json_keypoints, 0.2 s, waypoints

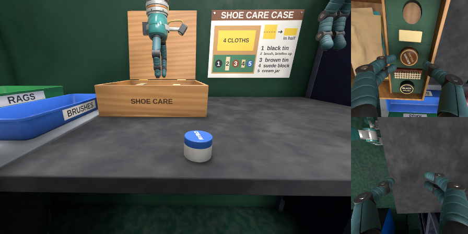R 435 -293 180, 0 -1 -100, 100 -1 0, 63, tips 0 -41 145, 12 40 147, -12 40 147. L 640 50 126, 0 0 -100, -100 0 0, 55, tips 0 37 145, 12 -36 146, -12 -36 146. Base. Head 0 17. Camera 182 0 124, 96 0 -29, 0 -100 0
{"right": {"points": [434.2, -292.1, 300.2, 393.0, -292.4, 180.1, 476.3, -293.3, 180.3], "thumb": [0.0, -40.8, 145.2], "index": [11.5, 39.6, 146.7], "middle": [-11.5, 39.6, 146.6]}, "left": {"points": [639.7, 49.9, 245.6, 601.9, 49.9, 125.6, 677.4, 49.9, 125.6], "thumb": [0.0, 36.9, 145.4], "index": [11.5, -35.7, 146.5], "middle": [-11.5, -35.7, 146.5]}, "base": [0.0, 0.0, 0.000], "head": [0.000, 0.299]}

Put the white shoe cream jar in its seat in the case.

{"right": {"points": [434.3, -292.1, 300.2, 392.8, -292.4, 180.0, 476.5, -293.2, 180.3], "thumb": [0.0, -41.1, 145.2], "index": [11.5, 39.7, 146.7], "middle": [-11.5, 39.7, 146.7]}, "left": {"points": [639.7, 50.0, 246.2, 601.6, 50.0, 126.2, 677.6, 50.0, 126.1], "thumb": [0.0, 36.8, 145.4], "index": [11.5, -36.0, 146.5], "middle": [-11.5, -35.5, 146.5]}, "base": [-0.1, 0.1, 0.000], "head": [0.002, 0.297]}
